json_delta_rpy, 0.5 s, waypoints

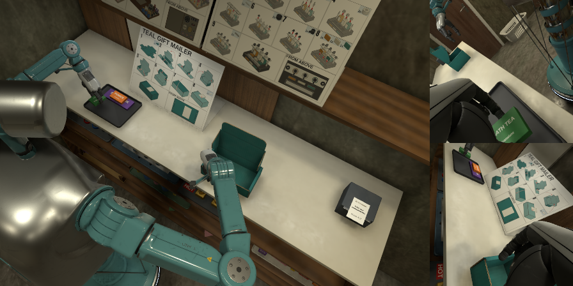R 418 -272 932, 3 2 -100, 71 71 4, 33, tips 15 14 125, 15 80 125, 6 43 74. L 476 332 858, 0 0 -100, 14 99 0, 25, tips 15 -20 124, 15 -74 125, 6 -44 64. Base. Camera -30 -537 1945, 47 25 -85, 54 -84 5

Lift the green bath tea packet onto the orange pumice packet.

{"right": {"position": {"x": -0.1, "y": 0.0, "z": 0.1}, "thumb": {"thumb_x": -0.1, "thumb_y": -0.7, "thumb_z": 0.1}, "index": {"index_x": 0.2, "index_y": 0.6, "index_z": 0.0}, "middle": {"middle_x": 0.0, "middle_y": 0.0, "middle_z": -0.5}}, "left": {"position": {"x": 15.0, "y": -11.3, "z": 0.2}, "rotation": {"roll": -0.3, "pitch": -0.1, "yaw": 21.7}, "grip": 0.10, "thumb": {"thumb_x": 0.2, "thumb_y": -10.0, "thumb_z": -2.0}, "index": {"index_x": 0.9, "index_y": 9.5, "index_z": -1.6}, "middle": {"middle_x": 0.0, "middle_y": -1.0, "middle_z": -0.6}}}
